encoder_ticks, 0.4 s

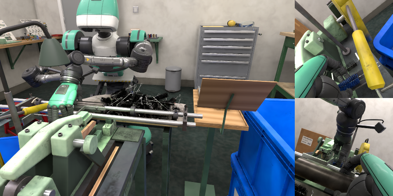R joints 79 36 -70 120 -9 -65 92, 638 14 765, 60 37 -71, 78 -7 63, 42, tips 16 20 124, 24 74 125, 7 80 125, -10 41 61, -21 40 55. L joints 110 10 -71 54 51 -71 39, 791 35 762, 1 0 -100, -100 7 -1, 20, tips 16 -28 124, 24 -63 126, 7 -63 126, -10 -43 56, -22 -42 51. Torso joints 45. Base. Camera 1318 376 1092, -92 -10 -39, -10 99 -1
2943,2461,1255,3419,1943,1309,3090,42,16,20,124,24,74,125,7,80,125,-10,41,61,-21,40,55,3294,2167,1242,2660,2630,1241,2489,20,16,-28,124,24,-63,126,7,-63,126,-10,-43,56,-22,-42,51,45,0,0,2048

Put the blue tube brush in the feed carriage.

2944,2461,1256,3415,1951,1310,3089,27,16,26,123,23,71,124,7,77,125,-10,41,61,-21,40,55,3294,2164,1243,2655,2631,1242,2486,25,16,-25,125,24,-66,126,7,-67,126,-10,-43,56,-21,-41,52,45,0,0,2048
